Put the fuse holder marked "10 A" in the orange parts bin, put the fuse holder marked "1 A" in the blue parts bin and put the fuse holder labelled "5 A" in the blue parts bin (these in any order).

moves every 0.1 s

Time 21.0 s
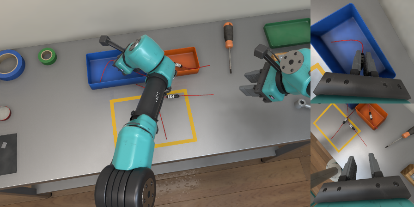C570 R560681327444579527543500590034 L465716363453583531554500584010

L497518502
L498512501500500500511
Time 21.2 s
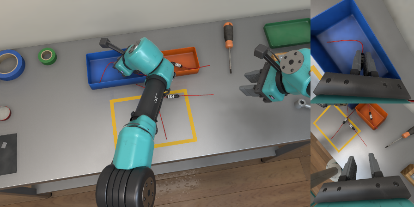C570 R560681327444579527543500590034 L464721364453583530554500584010

L499507501
hold
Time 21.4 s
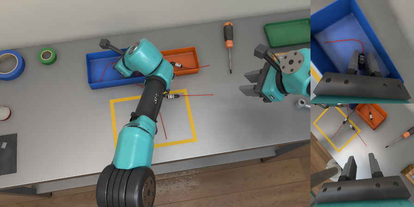C570 R560681327444579527543500590034 L464722364453583530554500584021

L500500500
hold
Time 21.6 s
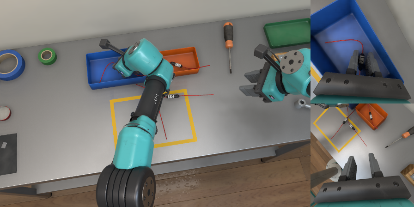C570 R560681327444579527543500590034 L464722364453583530554500584021

hold
L503488498
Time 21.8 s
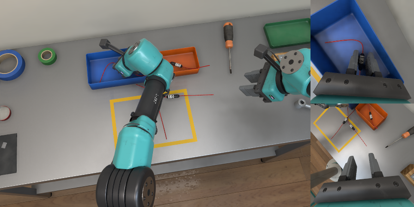C570 R560681327444579527543500590034 L464722364453583530554500584021

L507475496
L511463494502503500500
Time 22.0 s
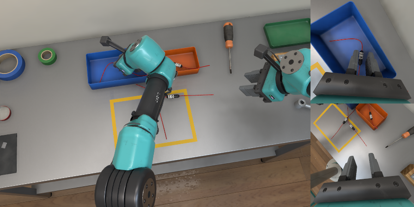C570 R560681327444579527543500590034 L466715363453583531555500584021

L513458490503506501512
L518459485503510502500
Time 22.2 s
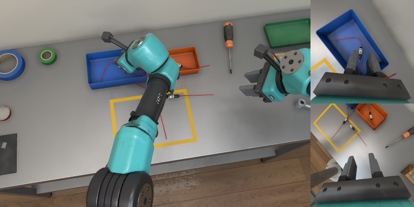C570 R559681327444579527543500590034 L468707361453581535558498582026

L523468479502514502500
L526477473502517502500
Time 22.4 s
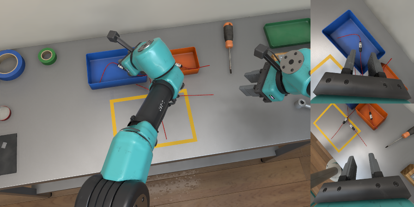C570 R560681327444579527543500590034 L475699355457579542568498573033

L529488468501518502500
L532497465501519501500
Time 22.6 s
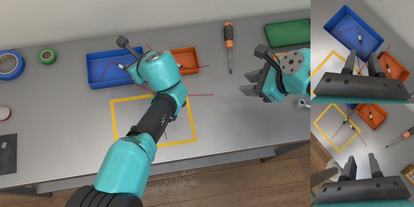C570 R560681327444579527543500590034 L482697348462578549578499563033

L531503465501518501500
L530509465501519501500
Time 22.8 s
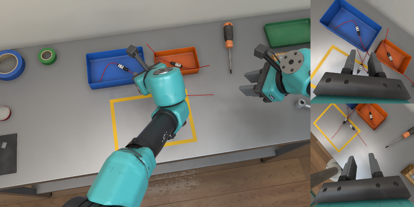C570 R560681327444579527543500590034 L488698340468577555586499552033

L529515468500519501500
L522523477500516500500
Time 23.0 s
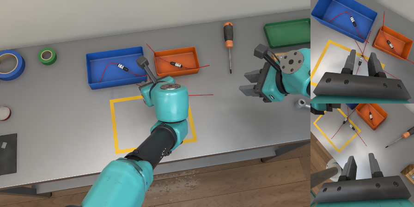C570 R560681327444579527543500590034 L495701334475577559592500539033

L513530488500513500500
L504528498499509500500
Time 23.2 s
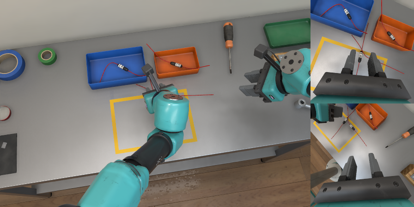C570 R560681327444579527543500590034 L496708332480577561595500532033

L501522502499506500500
L500512502500503499500
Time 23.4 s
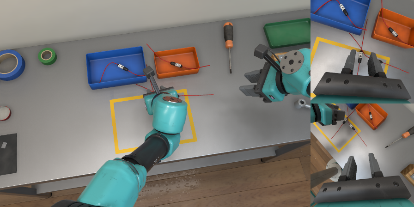C570 R560681327444579527543500590034 L497712333482577561596500528033

L499505501
hold
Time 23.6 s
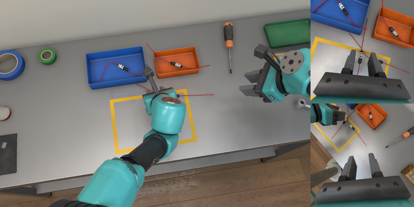C570 R560681327444579527543500590034 L496712333483577561596500528033

hold
L500510501500500500493
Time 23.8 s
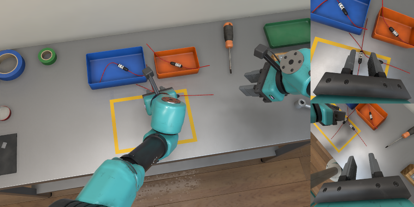C570 R560681327444579527543500590034 L497713333483577561596500528033

L501519501
L501522501
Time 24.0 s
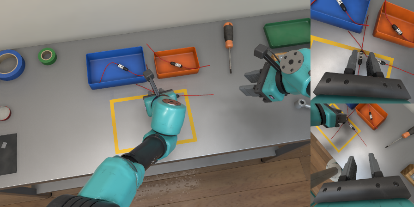C570 R560681327444579527543500590034 L497718333482577561596500528026

L500519501
L499516500
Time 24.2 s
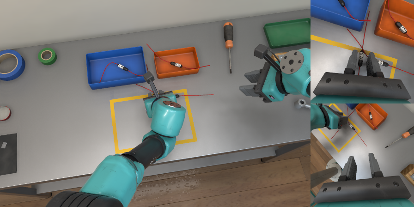C570 R560681327444579527543500590034 L497722333482577561596500528026

L500511500
L500505500
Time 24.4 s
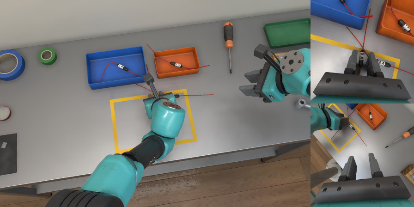C570 R560681327444579527543500590034 L497723333482577561596500528026

hold
hold
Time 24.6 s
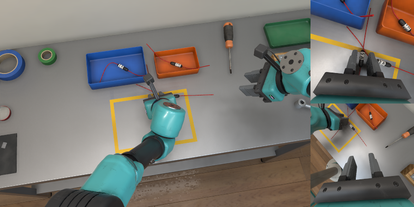C570 R560681327444579527543500590034 L497723333482577561596500528026

hold
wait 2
L500500501500500500493
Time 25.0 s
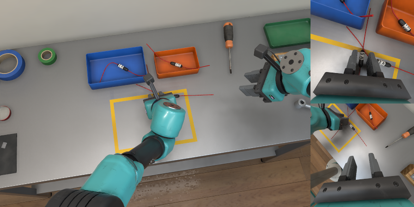C570 R560681327444579527543500590034 L497723333482577561596500528026

L500500501500500500474
hold
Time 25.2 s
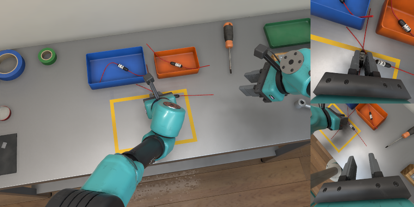C570 R560681327444579527543500590034 L497723333482577561596500528012

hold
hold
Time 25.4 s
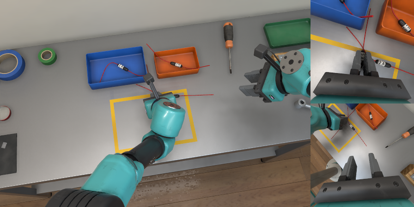C570 R560681327444579527543500590034 L497723333482577561596500528010

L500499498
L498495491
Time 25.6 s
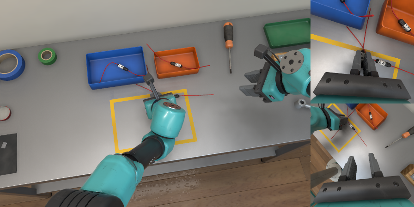C570 R560681327444579527543500590034 L497723333482577561596500528010

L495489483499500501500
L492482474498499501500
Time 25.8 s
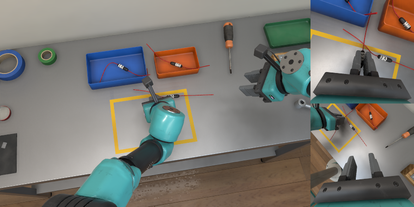C570 R560681327444579527543500590034 L495720328482578561596501528011

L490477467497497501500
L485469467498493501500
